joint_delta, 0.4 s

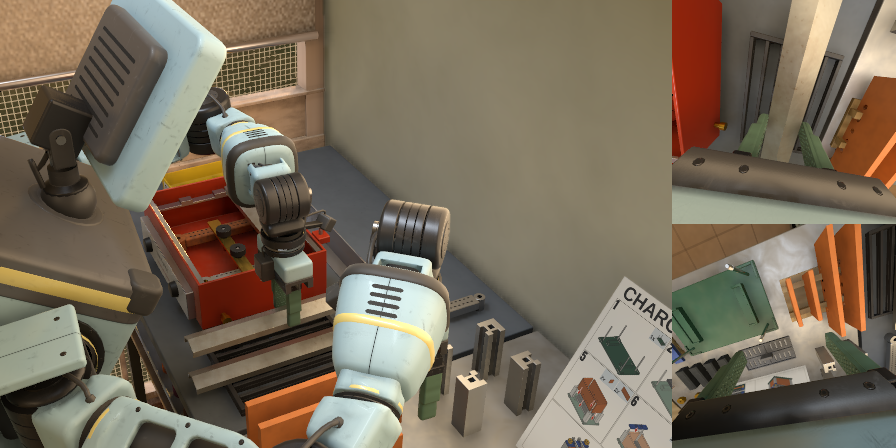R joints 129 56 -69 104 -79 115 -129, 477 -318 242, 0 0 -100, 0 100 0, 110. L joints 130 18 -91 107 97 -89 -86, 436 22 115, 1 0 -100, 9 -100 0, 44. Torso joints 346. Base. Camera 107 -1007 943, 32 79 -53, 93 -37 0

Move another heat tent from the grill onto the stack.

R499501500501500499500500 L439500459507427541508490 B500500500
